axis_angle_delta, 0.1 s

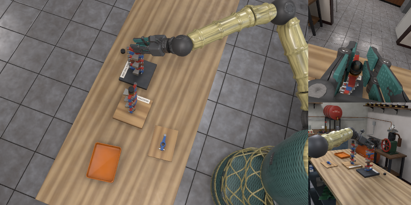R 968 -218 270, 87 -1 -50, -1 -100 0, 23. Camera 689 436 1364, 9 -36 -93, -94 -35 4

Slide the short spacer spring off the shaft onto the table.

position: 0.0 -0.1 0.8; rotation: -0.27 -0.95 0.13 0.1; gripper: 0.1
